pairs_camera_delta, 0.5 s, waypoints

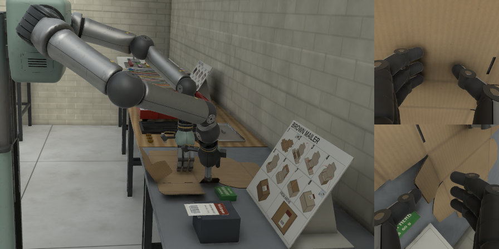R 83 163 1620, 7 61 79, 16 -79 60, 41, tips 0 -31 145, 23 28 147, 0 28 147, -23 28 147. L -15 162 1808, -5 97 24, -17 -25 95, 42, tips 0 32 145, 23 -27 146, 0 -28 146, -23 -26 146. Base. Camera 1415, 5 -97 -24

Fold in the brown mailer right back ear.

R: position x=+4 y=-14 z=-6 rotation rx=-2.5 ry=-0.2 rz=+0.4 grip=-4 thumb thumb_x=+0 thumb_y=+3 thumb_z=-1 index index_x=+0 index_y=+0 index_z=+0 middle middle_x=+0 middle_y=+0 middle_z=+0 ring ring_x=+0 ring_y=+0 ring_z=+0 | L: position x=-6 y=+19 z=+6 rotation rx=+0.7 ry=-0.5 rz=+0.3 grip=+1 thumb thumb_x=+0 thumb_y=-5 thumb_z=+0 index index_x=+0 index_y=-14 index_z=+3 middle middle_x=+0 middle_y=-6 middle_z=+3 ring ring_x=+0 ring_y=-7 ring_z=+2 | base forward=+0 left=+0 turn_left=+0.0
